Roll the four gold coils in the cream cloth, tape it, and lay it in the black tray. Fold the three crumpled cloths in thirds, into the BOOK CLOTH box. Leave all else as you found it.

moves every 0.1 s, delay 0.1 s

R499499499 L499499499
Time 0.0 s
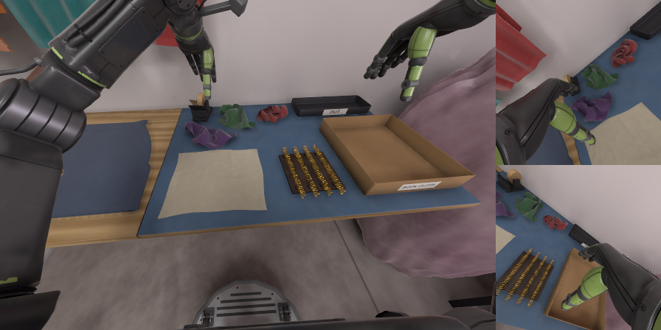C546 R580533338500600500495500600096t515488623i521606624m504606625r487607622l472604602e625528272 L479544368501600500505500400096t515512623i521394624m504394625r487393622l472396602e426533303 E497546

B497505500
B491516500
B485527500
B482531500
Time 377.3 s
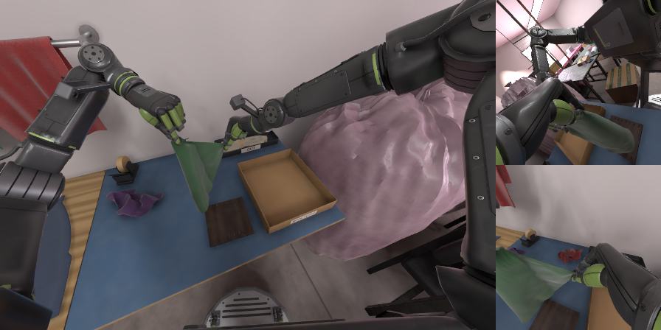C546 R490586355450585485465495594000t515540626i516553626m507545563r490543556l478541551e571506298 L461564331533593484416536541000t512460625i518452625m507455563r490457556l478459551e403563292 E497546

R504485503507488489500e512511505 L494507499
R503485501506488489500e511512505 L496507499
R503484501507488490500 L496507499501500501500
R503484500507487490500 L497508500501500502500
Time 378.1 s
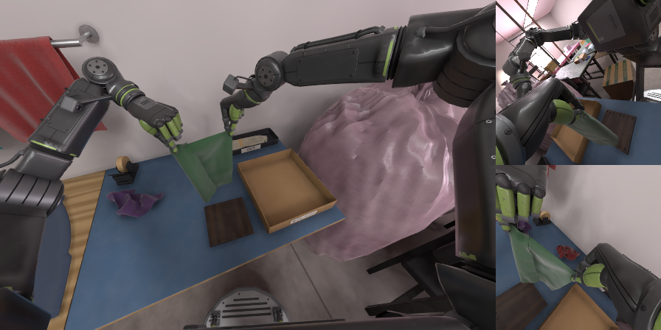C546 R493574357485599492431495572000t515540626i516552626m507545563r490543556l478541551e577511300 L457571332531594486416534542000t511460625i518452625m507455563r490457556l478459551e401566290 E497546

R502487499507486494500 L500507502500499500500
R502487500507486496500 L500508502500498500500
R501488500507486497500 L499508502500497500500
R500489499506486498500e500506503 L499508502500497500500
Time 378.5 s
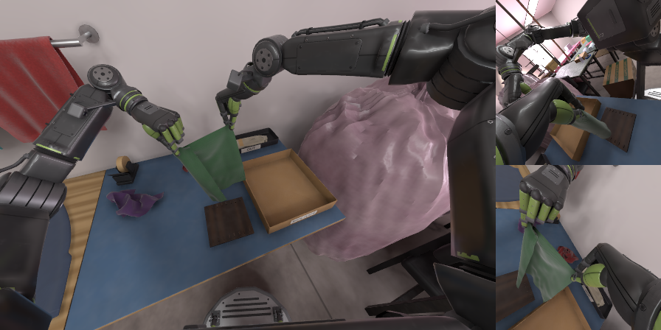C546 R493568358495600501417495555000t516540626i516553626m507545563r490543556l478541551e577513301 L456575334531594486415534541000t511459625i518452625m507455563r490457556l478459551e401567289 E497546

R500490499506486499500 L500509502500497500500
R499490499506486499500 L500509503500496499500
R499491499506485499500 L500509503500496499500
R498491500507485499500 L500509503500496500500e497502496
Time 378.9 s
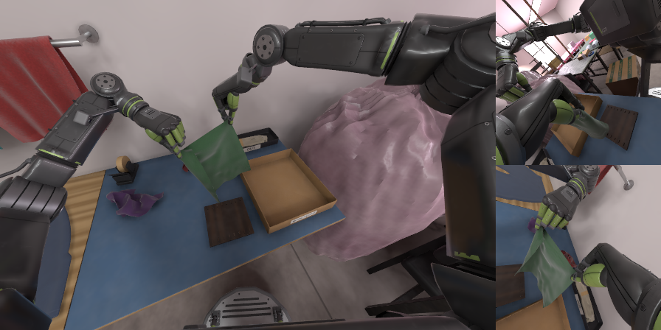C546 R492565358496599509407493536000t516540626i516553626m507545563r490543556l478541551e577515302 L456579335533593488414535536000t510459624i518452625m507455563r490457556l478459551e400569288 E497546

R498491500507485499500 L500509504499495500500
R497491499507485499500 L501509504499494499500
R496491499507485500500 L501510504500494499500
R495491498507484500500 L501510504500494499500
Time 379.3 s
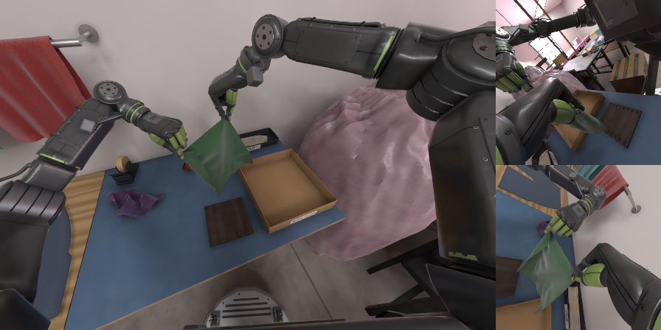C546 R491561359495598519401493513000t516541626i516554626m507545563r490543556l478541551e577519304 L456583338535593489412537530000t508457624i518452625m507455563r490457556l478459551e399571287 E497546

R494492498508484499500e492505504 L502510505500494499500
R493493498508484499500e490504504 L503510505499494498500
R493494497508484499500 L504509505500493498500i501507496
R493495497507485499500 L504508505500493498500t509489496
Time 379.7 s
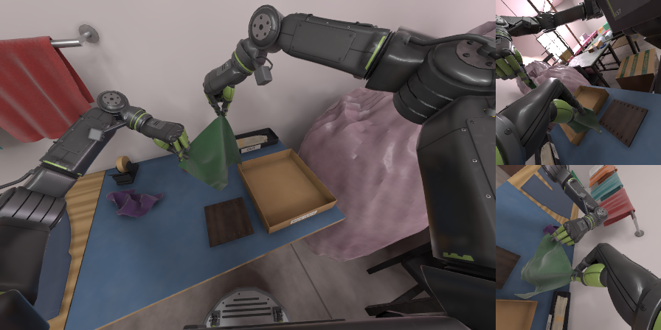C546 R487558359491595529401494488000t516541626i516553626m507545563r490543556l478541551e574521306 L457588340538592491411539522000t508448620i520465619m507455563r490457556l478459551e399574285 E497546

R493495498506486499500 L504507505500494499500
R495496498506488500500 L504506504500495499500
R496497498505490500500 L504506503500496499500
R497498498504492500500 L504504502500497499500
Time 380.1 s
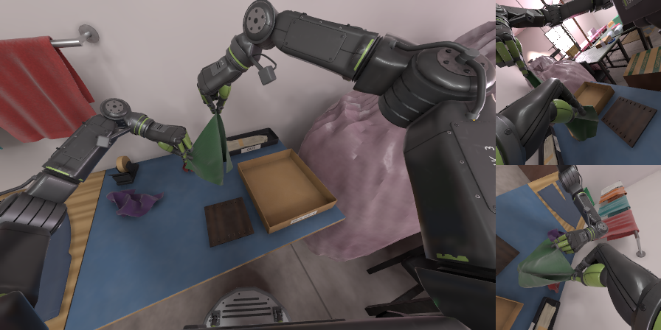C546 R484557359486592536405498469000t516541626i516553626m507545563r490543556l478541551e571524307 L458592343540591495410541514000t508448620i519464619m507454563r490457556l478459551e398576284 E497546

R497498498504494500500 L503503502500497499500
R498498498503496500500 L503502501500498499500
R499498498502497500500 L502501500500499499500
hold
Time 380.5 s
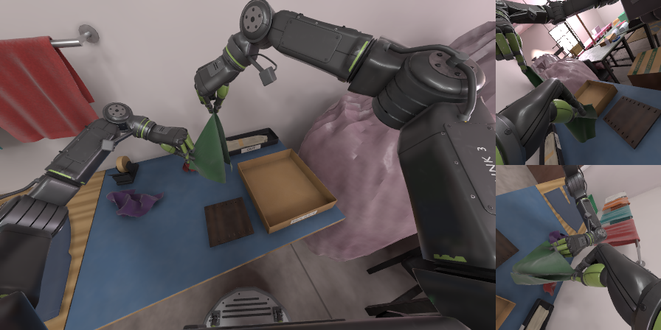C546 R482557359483591539408500461000t517541626i516553626m507545563r490543556l478541551e569525308 L459594344542591496410542511000t508448620i519464619m507454563r490457556l478459551e398578283 E497546

hold
hold
hold
hold
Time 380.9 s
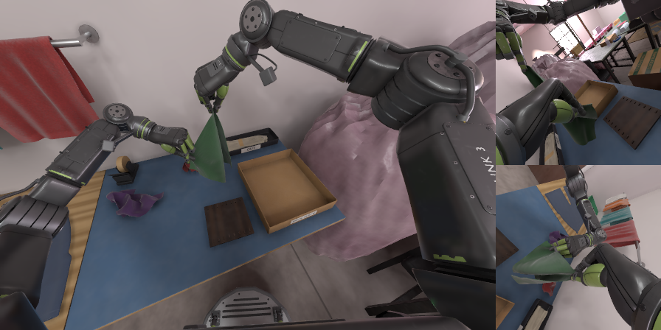C546 R482556359483591539408500460000t517541626i516553626m507545563r490543556l478541551e569525308 L459594344543590496410543511000t508448620i519464619m507454563r490457556l478459551e398578283 E497546

R502499498
hold
hold
hold
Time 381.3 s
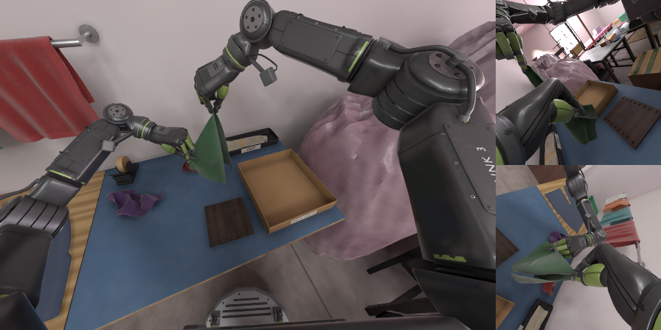C546 R482557359483591539408500460000t517541626i516553626m507545563r490543556l478541551e569525308 L459594344543590496410543511000t508448620i519464619m507454563r490457556l478459551e398578283 E497546

hold
hold
hold
hold
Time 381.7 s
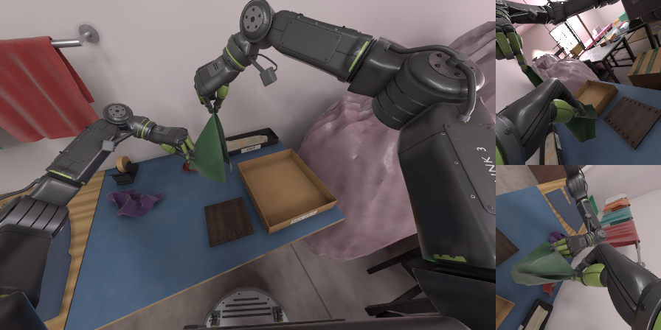C546 R482557359483591539408500460000t517541626i516553626m507545563r490543556l478541551e569525308 L459594344542590496410543511000t508448620i519464619m507454563r490457556l478459551e398578283 E497546

hold
hold
Lt509493497i501503498m500501501r500500501
Lt507508502i498488504m500501505r500501504l500501501
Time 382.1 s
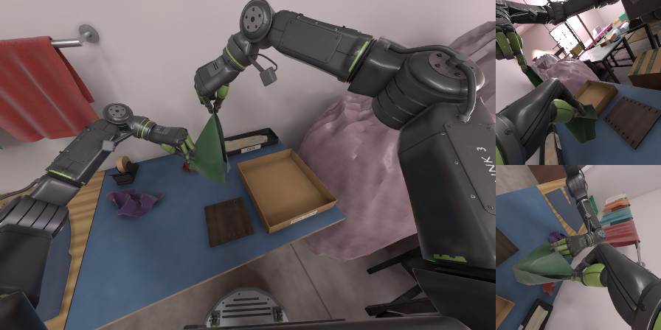C546 R482557359483591539408500460000t517541626i516553626m507545563r490543556l478541551e569525308 L459594344542590496410543511000t508448620i519464619m507454563r490457556l478459551e398578283 E497546

Lt505524504i496468508m500502509r500502508l501502505
Lt503530504i495461507m500501509r500501505l501502508
Lt504534505i495461506
Lt511536505i496461504m499500504r500500502
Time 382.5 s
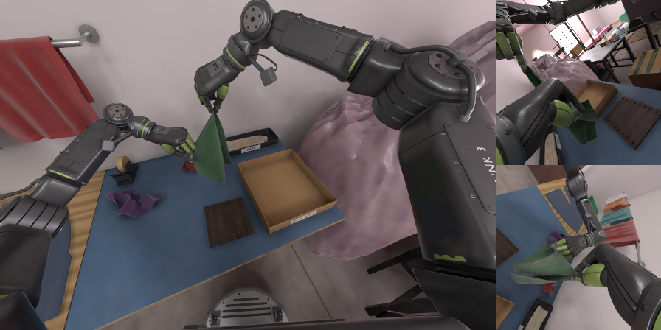C546 R482557359483591539408500460000t517541626i516553626m507545563r490543556l478541551e569525308 L459594344543590496410543511000t507462621i517444624m507456572r490459562l479461557e398578283 E497546

Lt507514501i499489499m499500502
Lt502500500i500502500r500500502
Lt499494500r500500502
Li500505500
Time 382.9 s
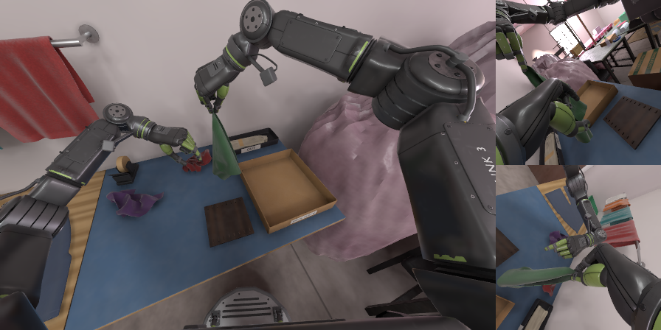C546 R482557359483591539408500460000t517541626i516553626m507545563r490543556l478541551e569525308 L459594344542590496410543511028t516483624i515424625m506456574r490459564l479461559e398578283 E497546

Li500503500r500501501
Lr500501501
Lt500499500
hold
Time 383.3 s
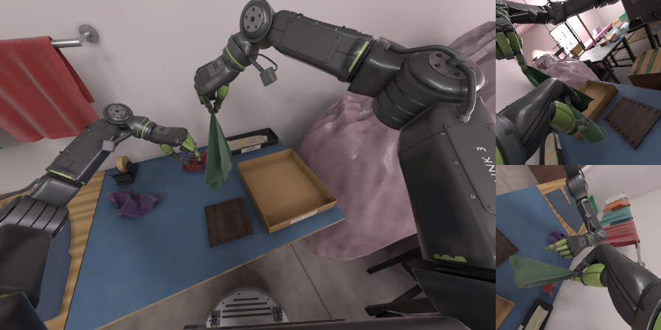C546 R482557359483591539408500460000t517541626i516553626m507545563r490543556l478541551e569525308 L459594344542590496410543511023t515480624i515427625m506456574r490460566l479461559e398578283 E497546

hold
hold
L500498498500499500500
L497497496499498501500
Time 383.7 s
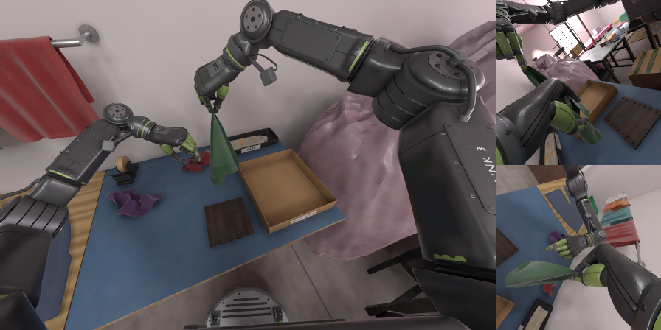C546 R482557359483591539408500460000t517541626i516553626m507545563r490543556l478541551e569525308 L459594344542590496410543511023t515479624i515427625m506456574r490460566l479461559e398578283 E497546

L493496494498497501500
L489494493498496500500
L488494491497495500500
L487494490497495500500
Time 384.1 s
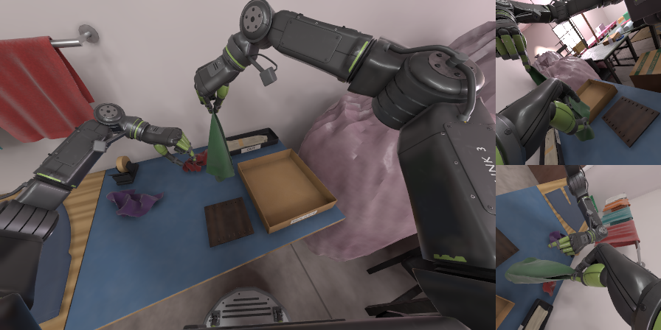C546 R482557359483591539408500460000t517541626i516553626m507545563r490543556l478541551e569525308 L455592342542591496410542505023t515479624i515427625m506456574r490460566l479461559e395577280 E497546

L487494491497496500500
R502499499 L487493491497495500500
L489494492498496501500
L492495493498497501500
